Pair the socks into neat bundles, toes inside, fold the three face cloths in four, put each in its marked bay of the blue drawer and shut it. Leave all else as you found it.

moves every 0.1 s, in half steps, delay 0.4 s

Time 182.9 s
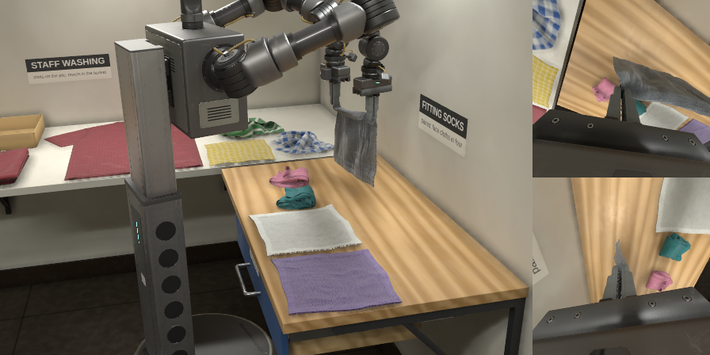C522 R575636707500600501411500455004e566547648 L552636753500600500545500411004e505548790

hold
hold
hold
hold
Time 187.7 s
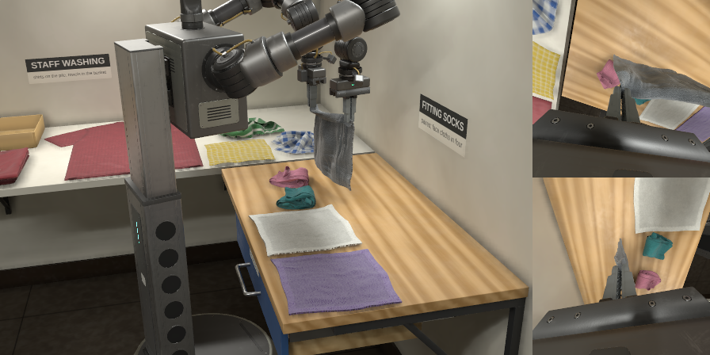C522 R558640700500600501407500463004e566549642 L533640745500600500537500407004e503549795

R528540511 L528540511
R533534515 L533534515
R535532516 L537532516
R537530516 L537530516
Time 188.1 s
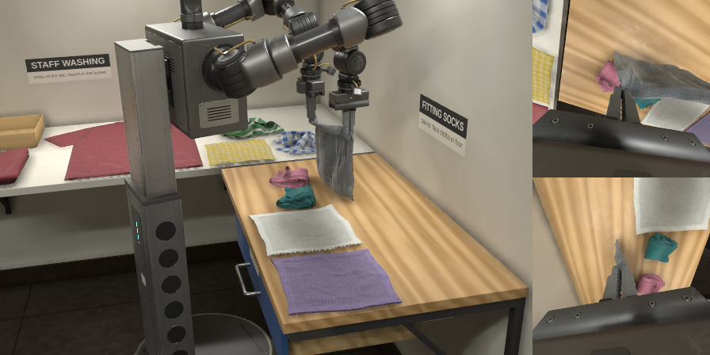C522 R559649700499600500407500464004e569555645 L534649745500600500537500407004e506556795

R537530516 L537532516
R537532516 L537532516
R537532516 L535532516
R537532516 L537530516e509516486
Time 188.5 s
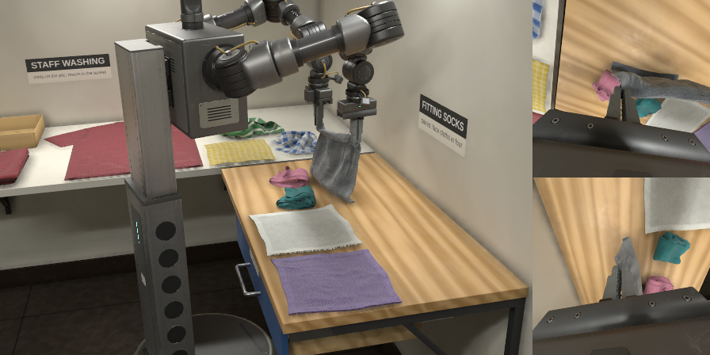C522 R566656703499600500407500464004e571561648 L541656748500600500537500407004e509561794

R535530516 L537530516e509518484
R535530516 L537530516
R537530516 L535532516
R539530517e501520530 L537530516
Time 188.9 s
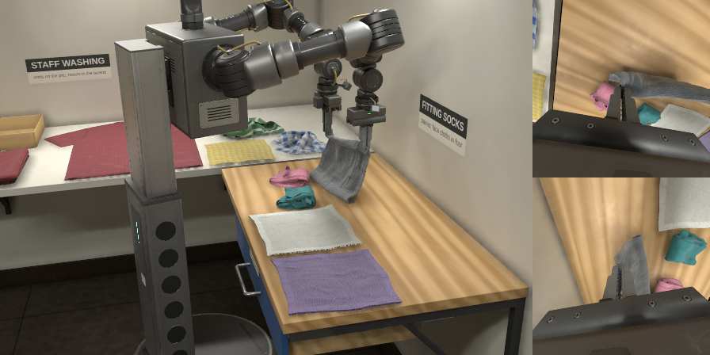C522 R574663707499600500407500464004e572566652 L549663752500600500537500407004e511566792

R539530517e500516527 L537530516
R537530516 L539528517
R537530516 L537530516
R539530517 L537530516
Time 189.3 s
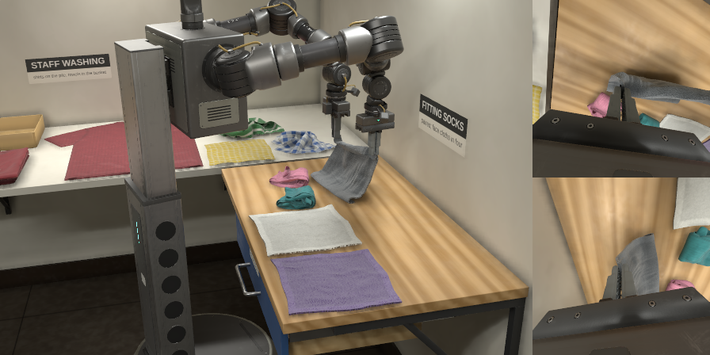C522 R581669710499600500407499464004e572570656 L556669755500600500537500407004e513571789

R537530516 L539530517
R535528516 L537528516e507544471
R528520511 L530522512
R518514508 L516514507
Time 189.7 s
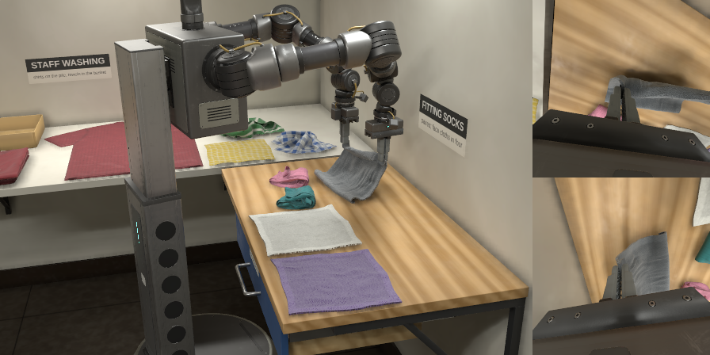C522 R589675713499600501407500464004e572575662 L564675758500600500536500407004e515578784

L508506502
R502500501
hold
hold
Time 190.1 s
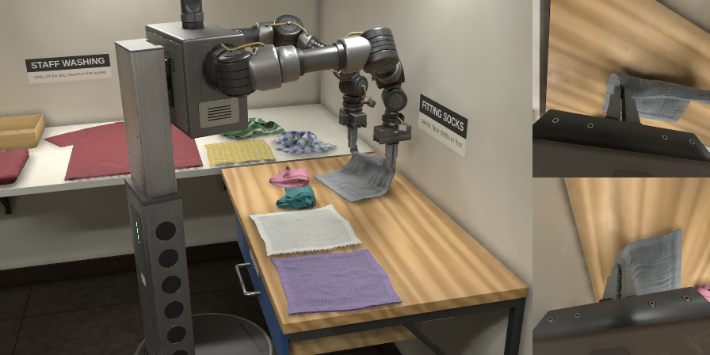C522 R595680716499600501407500464004e572579667 L570680761500600500537500407004e516584779

R500500500
hold
R498500499
R494500498 L494498498
R489500494 L489498494
R478502491 L478500489
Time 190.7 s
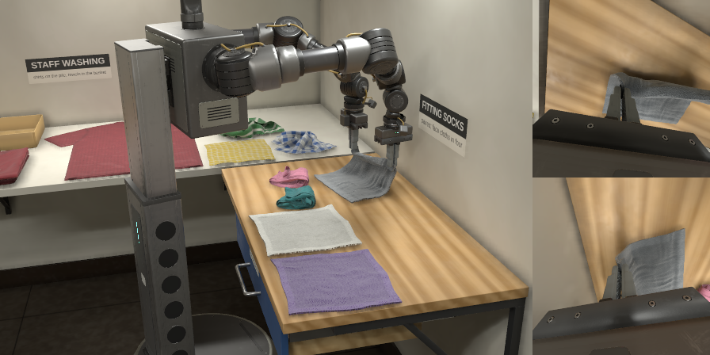C522 R595680716500600501407500464004e572580667 L571680761500600500537500407004e516585779

R469506486500498500500 L468500483
R463510484 L462498481500498500500
R462510481 L462498481
R463512484 L464502482
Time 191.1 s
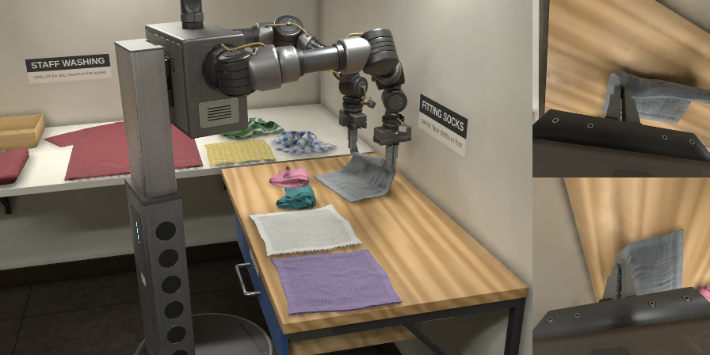C522 R593680715500600501407500464004e572579666 L568680760500600500537500407004e516584781

R466516483500498500500 L466506483
R467520485 L465514484499498502500
R467520485 L467520485
R470522488499500502500e502506492 L471526486
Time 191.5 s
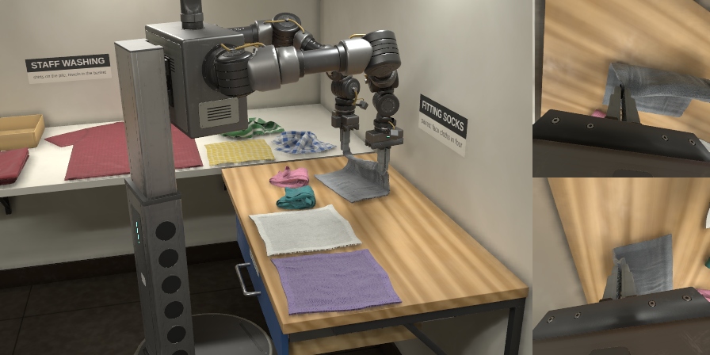C522 R586683712500600501407500463004e573580661 L561680756500600500538500407004e515582786

R473524487 L473528487500500500500
R474524489500498500500 L473530487
R475526488 L474530489
R476526490 L474532489
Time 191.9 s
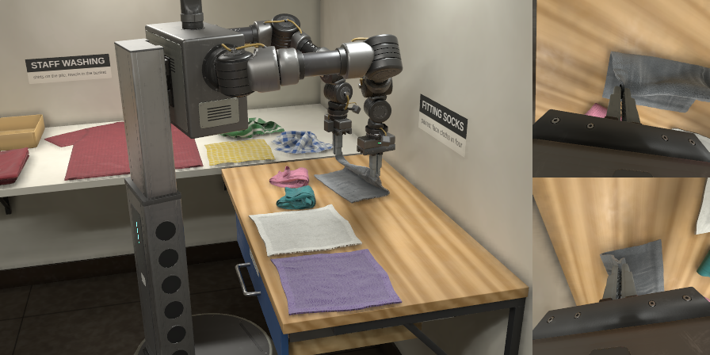C522 R580687708500600501408500462004e574582658 L555684753500600500539500408004e514584788

R478528491 L476532490
R480528491 L478532491500498500500
R480528491e501532492 L478534491
R482528492e500538487 L480536491
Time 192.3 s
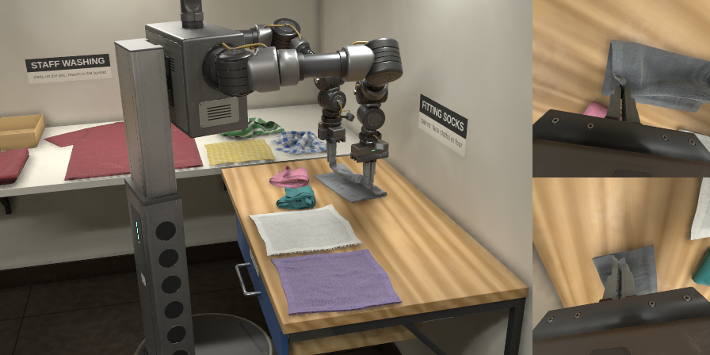C522 R574692706500600501408500461004e574585657 L549690750500600500539500408004e514589789

R484528493e499536489 L480534491
R489522494 L487526494
R492514498 L490518497
R496506501 L496508499
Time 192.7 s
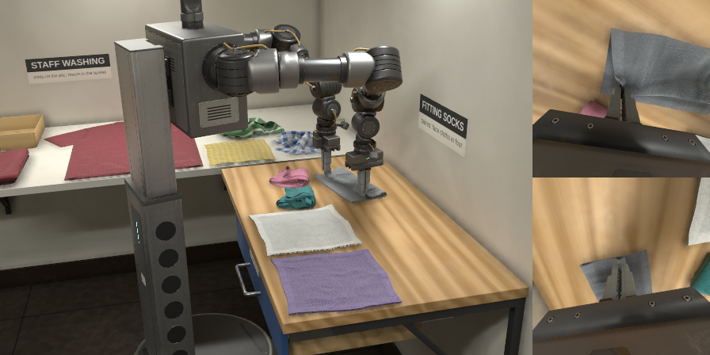C522 R570698705500600501408500461004e574591655 L545697749500600500540500408004e513594789

hold
hold
hold
hold
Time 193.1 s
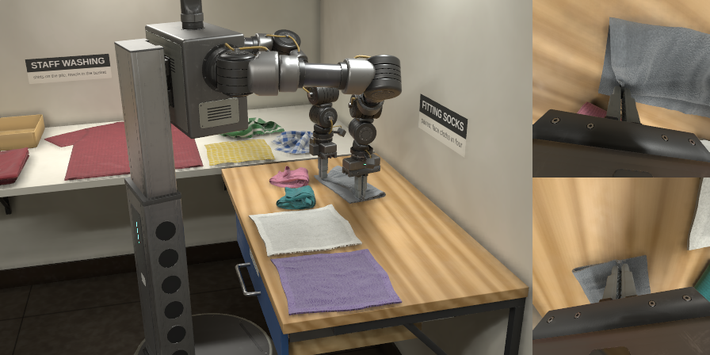C522 R569701704500600501408500461004e574595655 L543701748500600500540500408004e513597789

R496504499 L496504499
R490508497500500500510 L492508498500500500510
R489508496500500500509 L491508501500500500509
R489504496500500500511 L494504506500502500516
R490504497 L496504507
R491504495499500502514 L497504510500500500509
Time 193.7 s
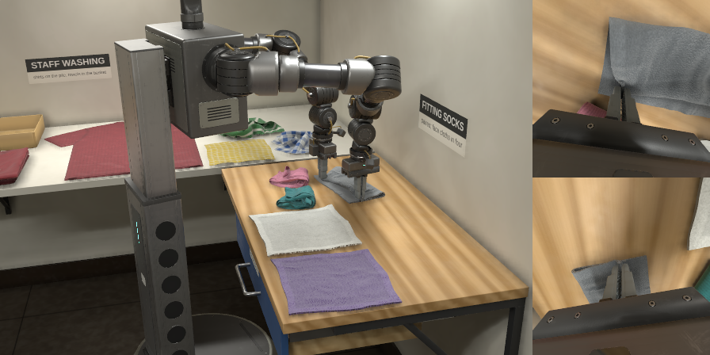C522 R568702704500600501408500461009e574595655 L542702747500600500540500408004e513598789

R491504495 L497504510
R493504496498500499507 L498504508502500501507
R491504495 L497504510
R492502498 L497504510
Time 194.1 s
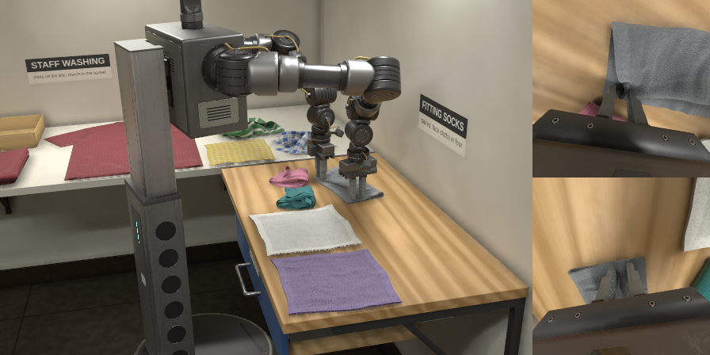C522 R566702703500600501408500461027e574596654 L541702749500600500539499408027e513597791

R492502498
R494502498 L498504508
hold
hold
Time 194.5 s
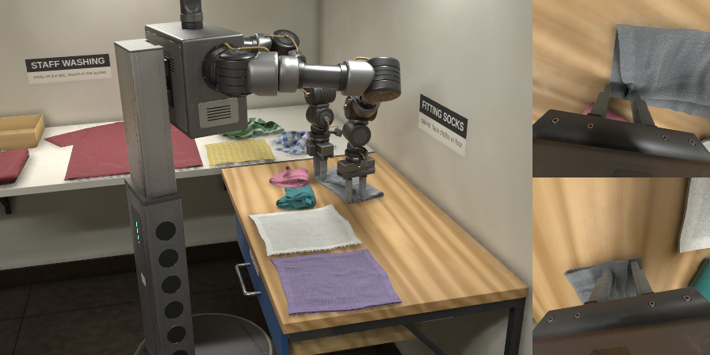C522 R565702702501600500408501461034e574596654 L541702750500600500539500408035e512597792

hold
R502502501499500502495 L500502500499500502494
R506502502499500502490 L501502496499500502487
R507502504500500500490 L502502494
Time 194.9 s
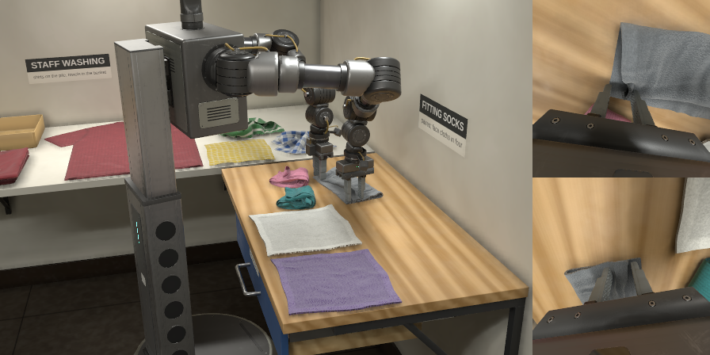C522 R564702702501600500408501461034e574596654 L541702750501600500539500408035e512597792

R507502504500500500490 L502502492502500501487
R507502504502500501490 L504502493
R507502504501500503490 L504502493502500501494
R509502505 L505502491
R510502503500500500497 L504504493
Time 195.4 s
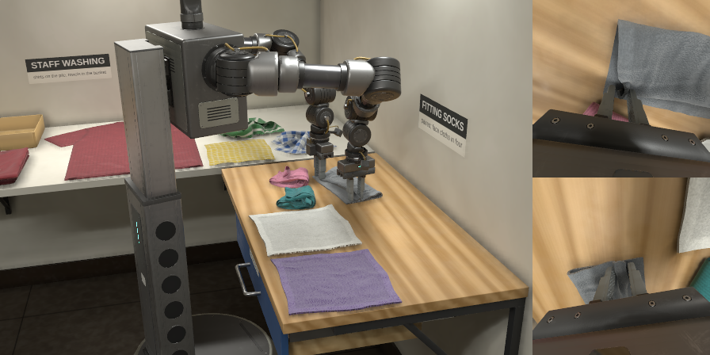C522 R565702703501600500408501461020e574596655 L541702749500600499539499408016e512597791

L502504494
hold
L501502498
L500502500500500500495
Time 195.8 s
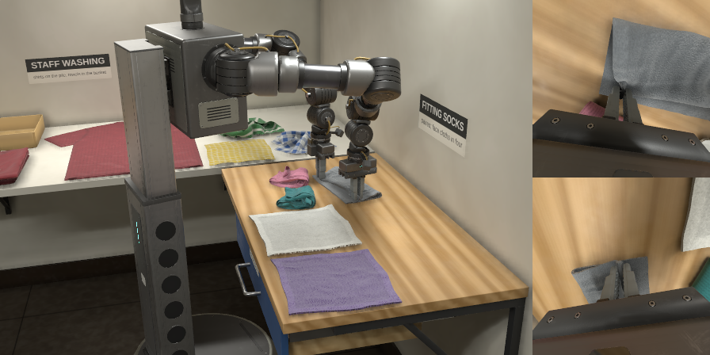C522 R567702703500600501408500461007e574596654 L542701748500600500539500408008e513598789

L501502498
R501502503
hold
hold
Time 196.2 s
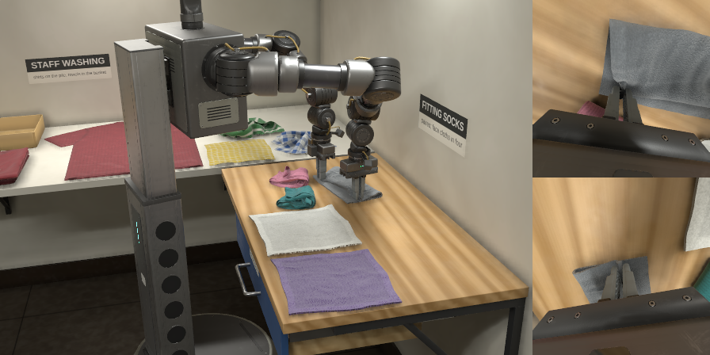C522 R567702703500600501408500461007e574596654 L542701748500600500539500408008e513598789

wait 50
R502498501 L502498501
R502494501 L504492501
R502484501 L506482502
R501474503 L506472502
R501468503 L506466502
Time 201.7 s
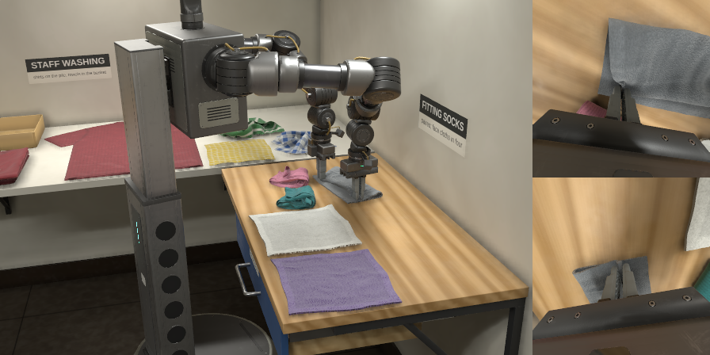C522 R567702703500600501408500461007e574596655 L542701747500600500539500408004e513597789

R502468501 L503466503
R501470498e502474501 L503464503
R500474500 L501468503
R490490497 L494484500
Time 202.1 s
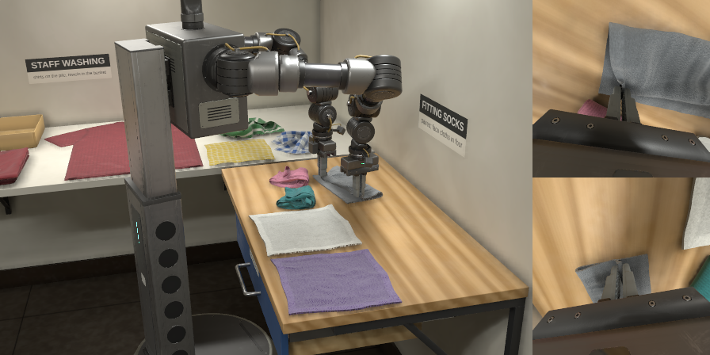C522 R568697704500600501408500461007e574593654 L543697748500600500539500408004e513594790

R481506494 L484504499e499496504
R476518490 L480518498
R477524493 L484524499
R483528494 L490530499
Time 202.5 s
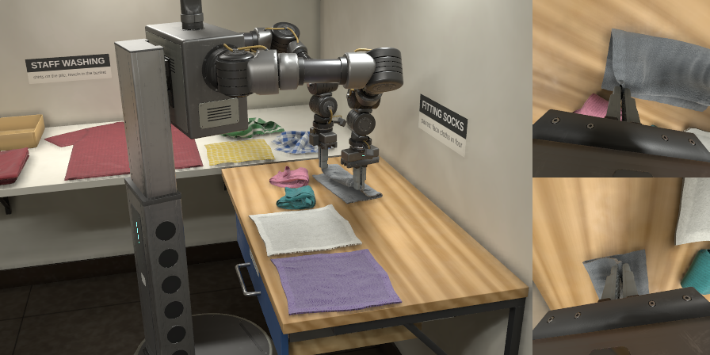C522 R568693704500600501408500461007e574588653 L543691748500600500539500408004e513590791

R490530497 L496530501
R498524499 L498524499
R498516499 L500516500
L501508498
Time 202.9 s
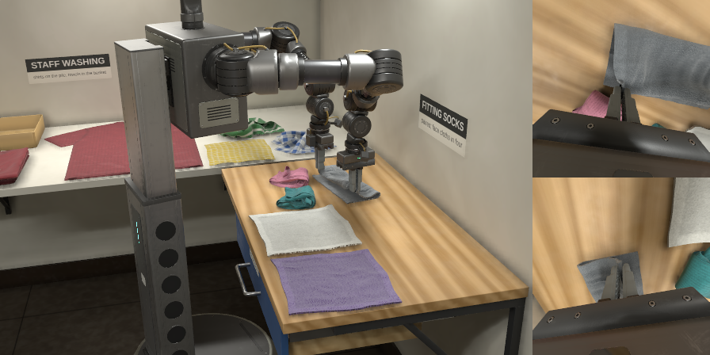C522 R563696702500600501408500461007e574592653 L540694748500600500539500408004e513592791

hold
R500500500
hold
hold
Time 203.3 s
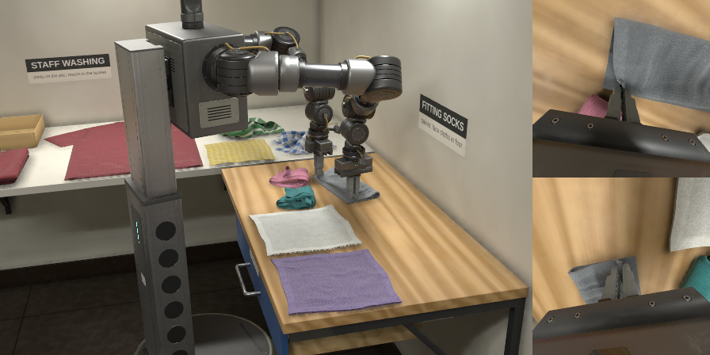C522 R563701702500600501408500461007e574595653 L540699748500600500539500408004e513595791

R496500499500500500508 L498498506500500500511
R490500497500500500517 L495498509500500500520
R489500494 L494500511
R489500494500500500526 L494500511498500499513
R489500494 L494500511
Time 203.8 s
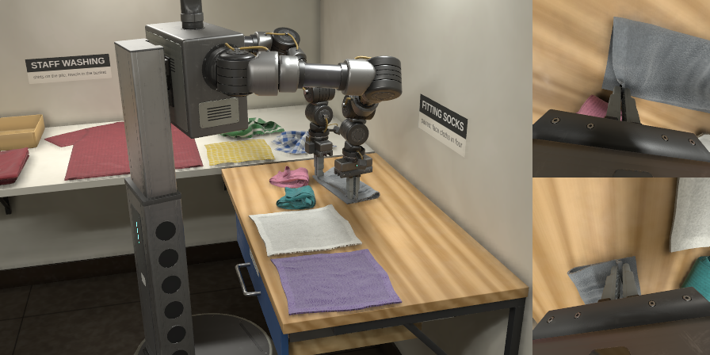C522 R562701702500600501408500461007e574595653 L540699748500600500539500408006e513595791

R489500496500500500505 L496500511500500500505
R490500497 L498500508
R492500498 L496500505
L497500503
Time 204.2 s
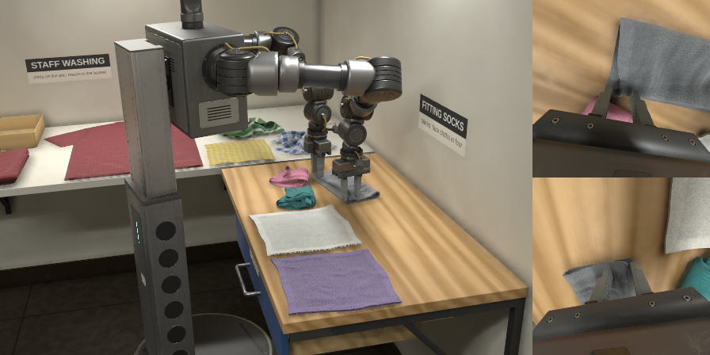C522 R560701701500600501408500461033e574595653 L538699750500600500539500408033e512595794

hold
hold
hold
R500486500500498500500 L500486500
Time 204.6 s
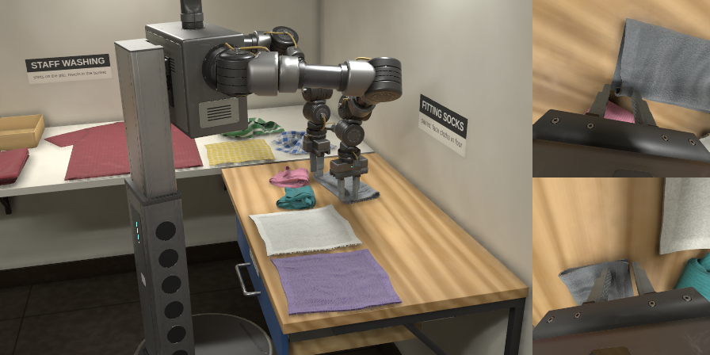C522 R559701700500600501408500461038e574596652 L538699751500600500539500408038e512595795

R500472500500494500500 L499470502
R504448501500486500500 L498442506500498500500
R504436501498480499500 L495426509497496501503
R505450504498472499500e501454503 L495436509495484503500
R501478503500466500500e501470504 L492460510492472504503
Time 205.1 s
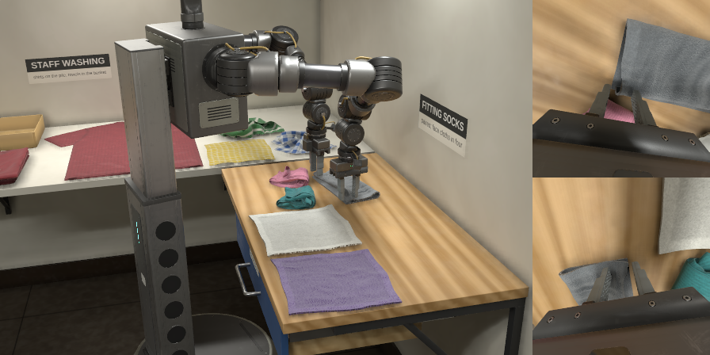C522 R559698700500600501409500459038e574594652 L538696752500600500539500408038e512593795

R504496501500464500500e499486504 L494476511490464505500
R508498502500464500500 L495480515490464505503e483494541
R506500502499464502500 L493482516490464505500
R507494504500464500500 L492476518488464505503
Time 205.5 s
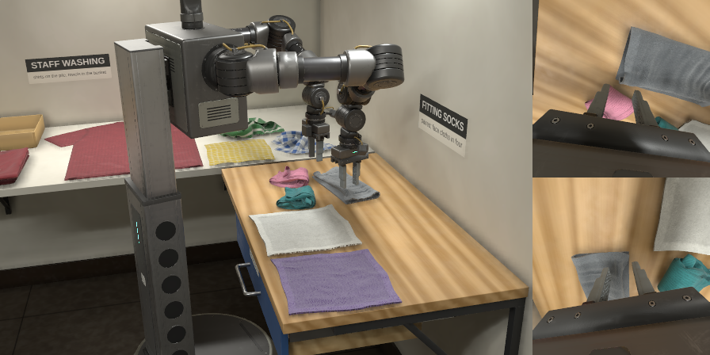C522 R560689701500600500418500443038e574586652 L537684753499600497549498413044e510585801

R504498501500464500500 L489482522487464506500
R508496502500464500500 L492480525490464505500
R508498502500464500500 L491482527490464505500
R508500502500464500500 L490484530490464505505
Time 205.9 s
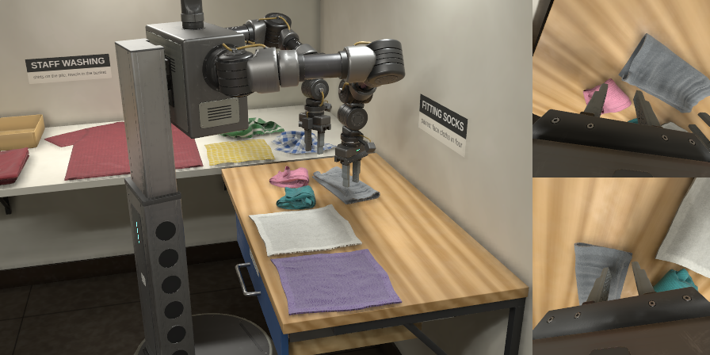C522 R561689701499600500435500424038e574584653 L536680757497599489569494428050e505585809

R508498502500464500500 L487486534488464505500
R510498503500464500500 L488486536488464505503
R511498504501462498500 L487488540488464505500
R511498504501462498500 L488488542490464505503
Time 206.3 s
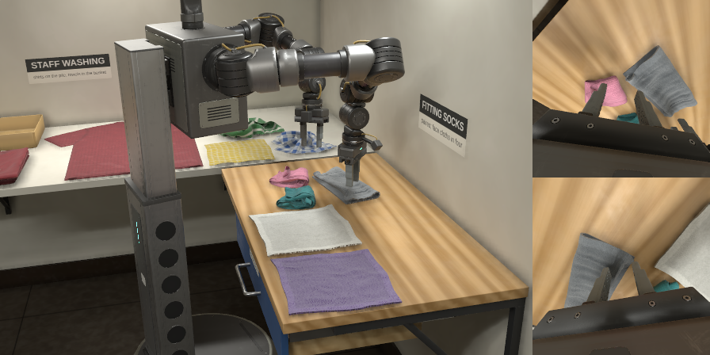C522 R562688702499600500456500410038e574583653 L534676762498598481586492449054e499585819

R511498504500464500500 L486488544490464505500
R510498503500464500500 L485488546490466505503e450500549
R511500504500464500500 L484492549490464505500e447502548
R513500504500464500497 L485492552490464505500e443504545
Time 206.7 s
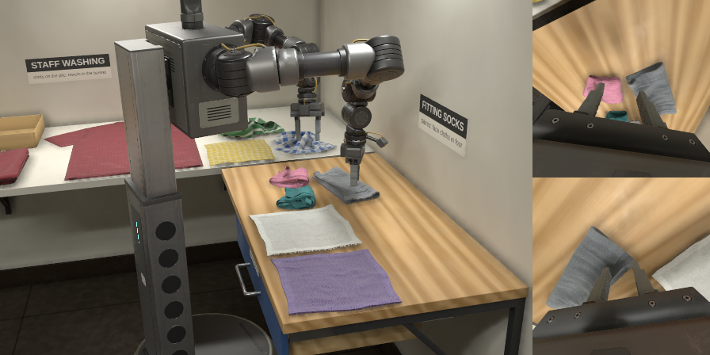C522 R565688702500600500482500402038e574582654 L531674770501596473596492473060e490587830

R513498504500464500497e501508496 L484492556488464505500e436506547
R513500504500464500500e503516490 L483494560488464505505
R514500502500464500500e503510490 L483496560488464505500
R513500504500464500500 L483498558490466505500
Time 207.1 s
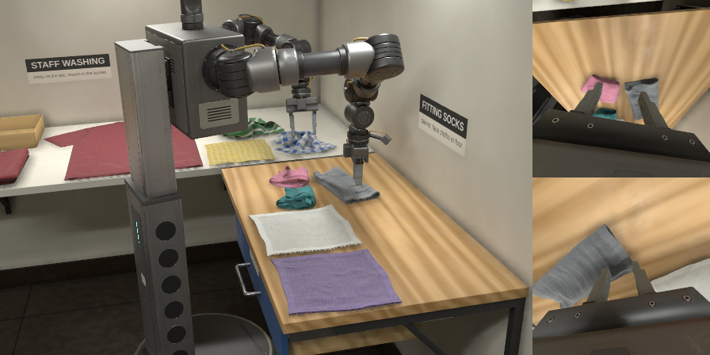C522 R567688703500600500507500400038e574581655 L528672780505594467600494499063e479588840

R510500503500472500500 L486500548492474504500
R507498504500484500500 L494496532495484503500
R504500501500492500500 L496500513497492501500
L499500502
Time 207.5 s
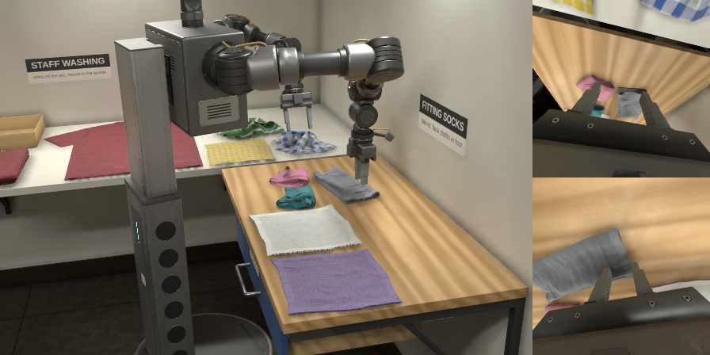C522 R570688704500600500532500405035e574583654 L525671792511591461597499524068e466589848

R501500498
hold
hold
R500506500502502501500
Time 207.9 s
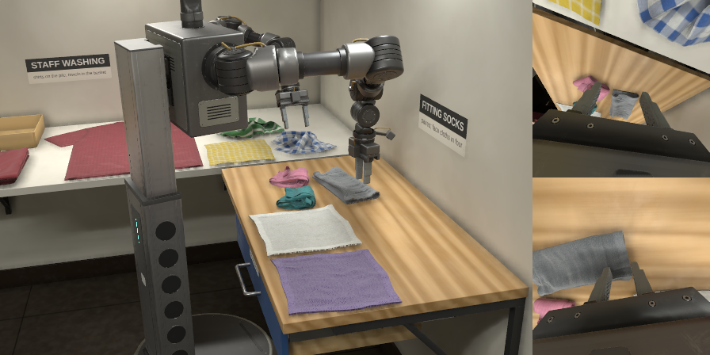C522 R571688704499600500540500408035e574582655 L524671796513591460595500531068e461589850

R500514500506500502503
R497526501510500503500
R497534501511500504505
R497542501513500506500
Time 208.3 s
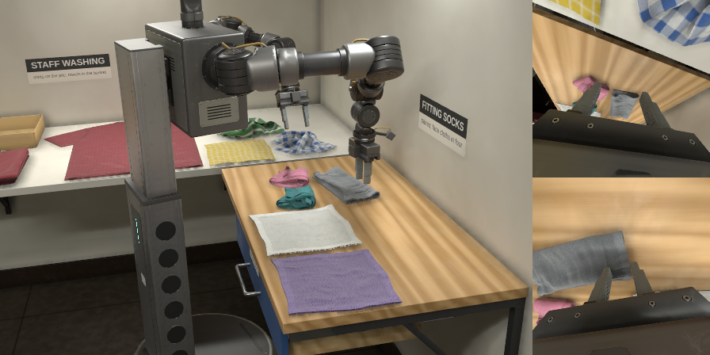C522 R571688704499600500539500408035e574582655 L524671796513591460595500531068e462589850

R499542502513500506500
R497542501
R497540501
R499530502503500499500
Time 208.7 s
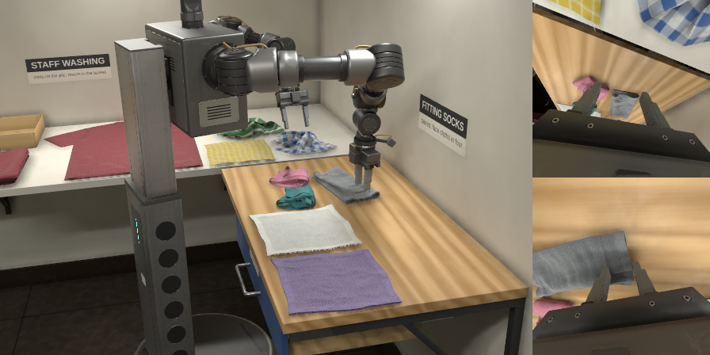C522 R570695705496600508540508409040e574588650 L524671796513591460595500531068e462589850

R500520500
hold
hold
hold
